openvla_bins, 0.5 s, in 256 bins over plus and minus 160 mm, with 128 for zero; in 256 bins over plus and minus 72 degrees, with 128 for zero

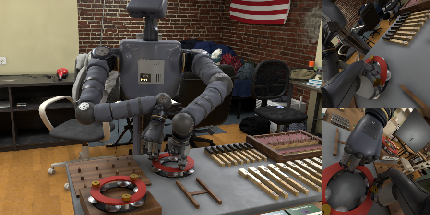R -22 192 1306, -3 96 27, -35 24 -91, 16, tips 15 31 124, 24 61 125, 6 62 125, -10 43 56, -22 42 51. L 79 213 1241, -3 96 27, 1 27 -96, 17, tips 15 -30 124, 24 -61 125, 6 -62 125, -10 -43 56, -22 -42 51. Base. Camera 584, 3 -96 -27

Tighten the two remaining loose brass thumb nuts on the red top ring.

128 128 128 129 89 117 57 126 117 131 129 136 130 128 134 129 128 128 128 128 128 128 127 128 128 129 89 117 58 128 141 131 129 122 130 128 122 130 128 128 128 128 128 128 128 128 128
